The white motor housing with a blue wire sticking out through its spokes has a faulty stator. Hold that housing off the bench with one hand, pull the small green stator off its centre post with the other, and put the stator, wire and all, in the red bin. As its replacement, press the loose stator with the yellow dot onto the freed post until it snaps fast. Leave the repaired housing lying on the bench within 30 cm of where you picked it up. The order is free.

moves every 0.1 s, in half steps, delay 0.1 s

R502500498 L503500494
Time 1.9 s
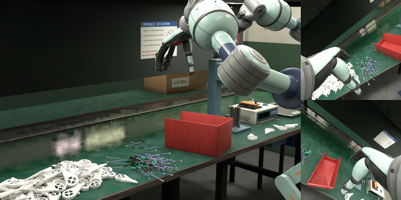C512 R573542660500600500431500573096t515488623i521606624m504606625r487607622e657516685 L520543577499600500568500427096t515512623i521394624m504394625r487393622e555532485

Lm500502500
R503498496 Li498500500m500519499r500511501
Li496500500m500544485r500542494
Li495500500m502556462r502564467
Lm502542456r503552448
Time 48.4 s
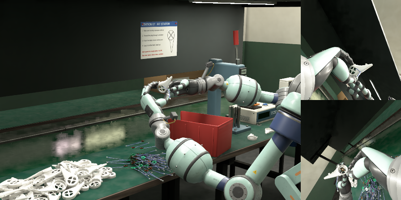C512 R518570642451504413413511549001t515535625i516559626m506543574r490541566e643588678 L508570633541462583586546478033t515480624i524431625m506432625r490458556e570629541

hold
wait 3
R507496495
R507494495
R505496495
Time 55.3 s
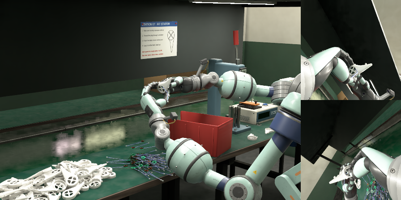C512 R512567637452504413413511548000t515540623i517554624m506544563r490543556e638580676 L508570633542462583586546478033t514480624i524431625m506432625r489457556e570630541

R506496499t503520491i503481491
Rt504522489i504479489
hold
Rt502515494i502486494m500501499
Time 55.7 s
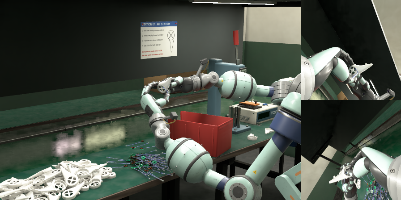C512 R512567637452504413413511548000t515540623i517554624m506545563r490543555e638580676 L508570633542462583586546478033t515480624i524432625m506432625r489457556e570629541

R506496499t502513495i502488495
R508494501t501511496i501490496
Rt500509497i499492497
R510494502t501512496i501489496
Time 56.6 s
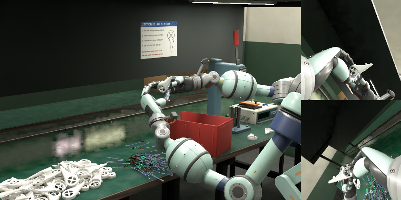C512 R513567638452504413413511549000t515542623i517552624m506545563r490543556e639580677 L508570633542462583586546478033t515480625i524431625m507432625r489457556e570629541

Rt500501502i500500502
Rt500495500i499504500m500500502
R506494499t500495500i499504500m500500501
R508494501
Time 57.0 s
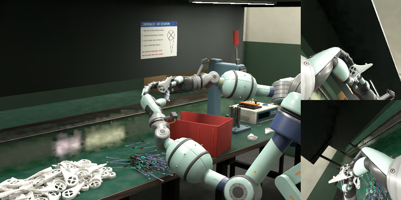C512 R513567638452504413413511549000t515540625i516555626m506543574r490540566e639580677 L508570633542462583586546478033t515480625i524431625m507432625r489457556e570629541

hold
hold
hold
R501498492
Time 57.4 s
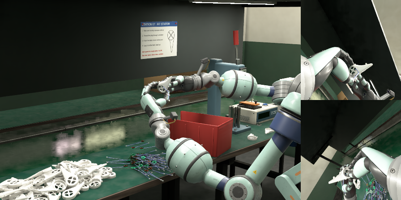C512 R513566639452504413413511549000t515536625i516558626m506543574r490540566e639580677 L508570633542462583586546478033t515480625i524431625m507432625r489457556e570629541

R498498489
R498498489
R500498490e485502483
R502498488e488498488
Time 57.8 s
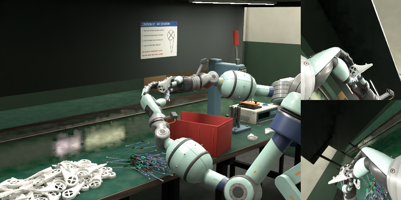C512 R511567638452504413413511549000t515536625i516557625m506543574r490540566e638580676 L508570633541462583586546478033t515480625i524431625m507433625r489457556e570629541

R502498488e489494490
R502500488e490498488
R502498488t500499500e488502486 L506496501
R504498488i499503501e490506486
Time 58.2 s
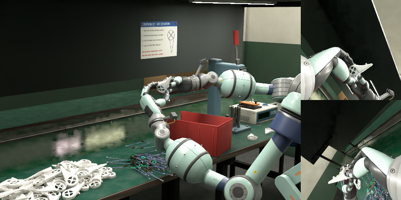C512 R511567637451504413413511549000t515536624i516557625m506543574r490540566e637577677 L507570633541462583586546478033t515480625i524431625m506433625r489457556e570629541

hold
hold
R507496493i499504500
R511496496i499505500
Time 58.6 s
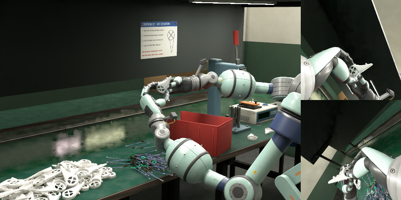C512 R511567637451504413413511549000t515536624i516556625m506543574r490540566e638576677 L508570633541462583586546478033t516480625i524431625m506433625r489457556e570630541

R511496494
R510496491t500498500 Lt501476494
R508498489
R504500487i500503501
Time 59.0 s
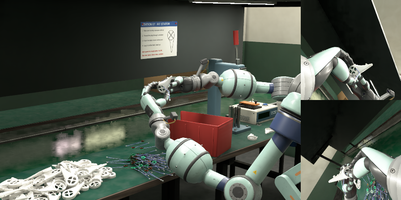C512 R512567637452504413413511549000t515536624i516559625m506544574r490540566e638576678 L508570633541462583586546478033t515480625i524431625m506433625r489457556e570630541

Rt500504499i500497499m500500499r500500499
Rt501513496i502488496m500500497r500500497
Rt502521492i504480492
Rm500500497r500500497
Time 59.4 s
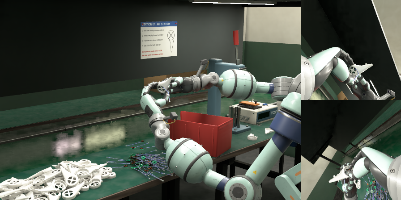C512 R512567636451504413413511549000t516540623i517555624m506544573r490540565e638576678 L508570633541462583586546478033t514479624i524431625m507432625r489457556e570630541

Rt501520491i502481491m500500497r500500497
Rt502528485i500474485m500500497
R506496491t503529484i499474484m500500497r500500497
Ri502473484m500500497r500501497 Lt505477494
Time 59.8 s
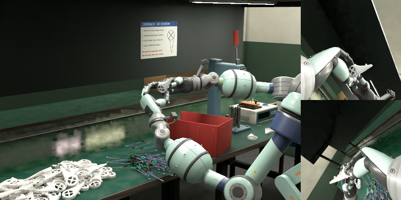C512 R512567636451503413413511549000t513541623i519555624m506544569r490540561e638576678 L508570633541462583586546478033t513479624i524432625m507432625r489457556e570630541

Rm500500497
Rm500500497r500501497
Rm500500497
hold
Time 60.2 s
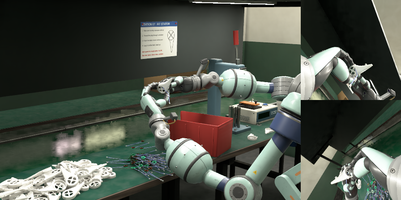C512 R512567636451503413413511549000t512541623i517555624m506544565r490541558e638576678 L508571633542462583586546478033t514480624i524432625m506433625r489457556e570630541

R507502495i505472483m500501498r500501499
R509500497
R508500499
R508498499
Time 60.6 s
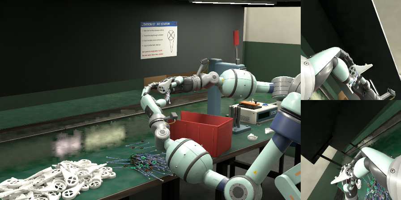C512 R512567637452503413413511548000t512541623i517555624m506545563r490542556e638576678 L508571633542463583586546477033t514480624i524432625m506433625r489457556e570630541

hold
hold
Lt505475494i498510498
hold
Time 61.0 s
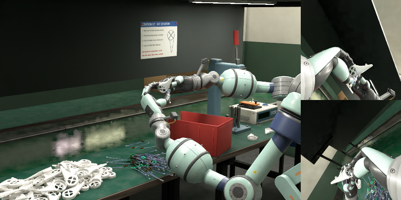C512 R512566637452503412413511548000t512541623i518555624m506545563r490543556e639576678 L508570633542462583586546478033t514480624i524432625m506433625r489457556e570630541

hold
R508500499
hold
hold
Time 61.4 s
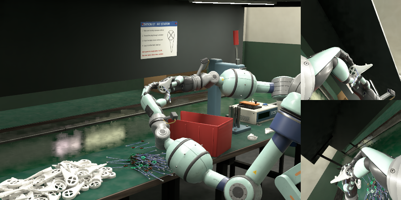C512 R512566637452503412413511548000t512541623i517555624m506545563r490542556e639576679 L508570633542462583586546478033t515480625i523432625m506433625r489457556e570630541

hold
R508500501
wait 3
R508500501
R508498501
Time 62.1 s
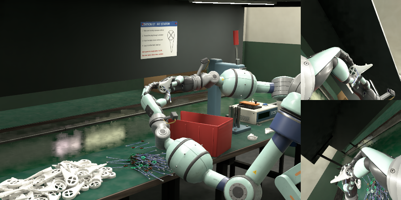C512 R513566637452503412413511548000t512541623i517555624m506545563r490543556e639576679 L508570633542462583586546477033t515480625i523432625m506433625r489457556e570630541

hold
Lt502480494i499511497m499510496
Ri504480488r500501499
Rt504495503i498511504m500499511r500498510
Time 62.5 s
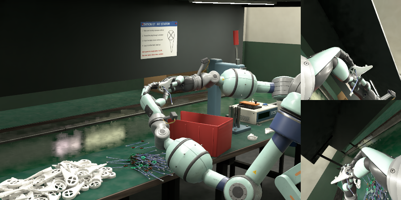C512 R513566638452504412413511548000t511543622i518548621m506545563r490543556e639576679 L508570633541462583586546478025t513474624i523435625m506435624r489457556e570629541

Ri498507504
hold
Ri500500501
R505496495502500500500t501495500i500503500 L502498498
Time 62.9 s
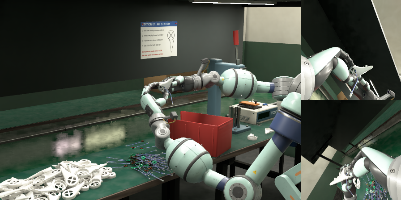C512 R513567638452504413413511548000t515539624i516556625m506544574r490540566e639576679 L508570633542462583586546478025t514475624i523435625m506435624r489457556e570630541

R505496497504498499500t500495500
R505494497507496497500t500494500
R505494497511494496500t500497500
R502494498513492496500
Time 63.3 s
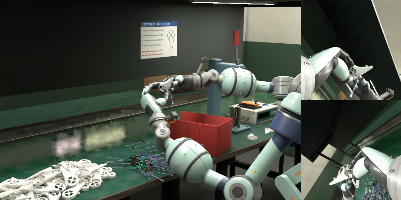C512 R513567638454508412412511547001t515535624i516558625m506544574r490541566e639576679 L508570633542462583586546478025t514475624i523436625m506436624r489457556e570629541

R502494498515492496500t500501500i500499500
R502494498513492496500t500507498i500494498m500500498r500500498e481484483
R502494500513492496500t501511497i501491497m500500497r500500497
R502494498513492496500t501508498m500500497
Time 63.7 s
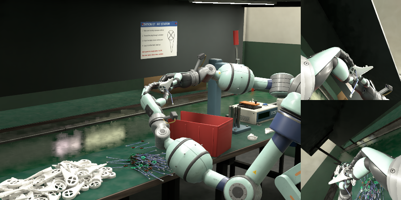C512 R512566639461519410409508541000t516540622i517553624m507544572r490541564e636571677 L508570633542462583586546478025t514475624i523436625m506436624r489457556e570629541

R505494497511494498500t499494502i499506502m500500502r500500502e481486483
R504494499508496499500t499494502i499506502m500500502
hold
Rm500500501
